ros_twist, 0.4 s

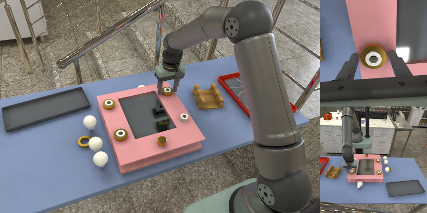R 601 15 941, 0 0 -100, 3 100 0, 60. Base. Camera -72 414 1626, 62 -34 -71, -41 -91 8

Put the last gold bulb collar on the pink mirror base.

twist: {linear: {x: -0.012, y: 0.056, z: 0.068}, angular: {x: 0.00, y: 0.00, z: 0.00}}
gripper: {position: 0.061}
cmd_vel: {linear: {x: 0.000, y: 0.000}, angular: {z: 0.000}}
